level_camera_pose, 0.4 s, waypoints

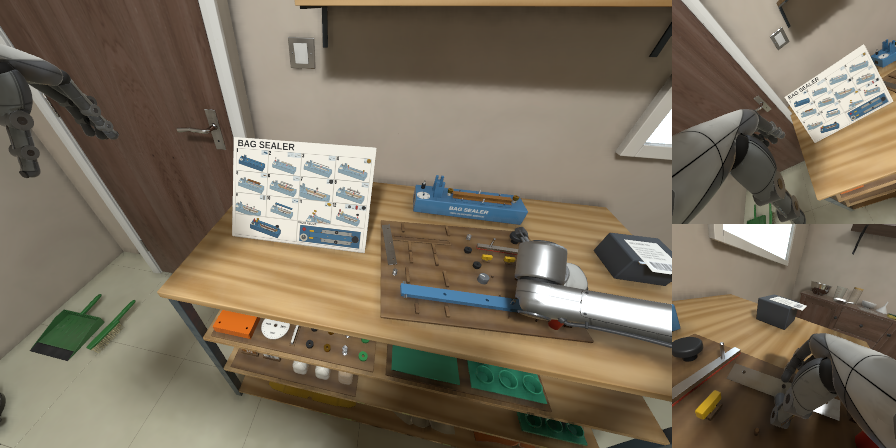R 534 557 418, 14 92 36, 99 -11 -11, 8, tips 17 32 123, 20 64 122, 7 47 76, -11 44 68. L -374 158 356, 0 100 0, -6 0 -100, 104, tips 9 10 133, 25 -112 135, 6 -113 135, -11 -113 131. Base. Camera 572, 0 65 76, 100 0 0
R634639355514592536599489489008t500500500i500500500m500500500r500500500 L407540339500600500494500400104t500500500i500500500m500500500r500500500 B500500500

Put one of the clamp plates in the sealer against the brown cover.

R634635354514592536599489489000t502519493i502487494m500500495r500501495
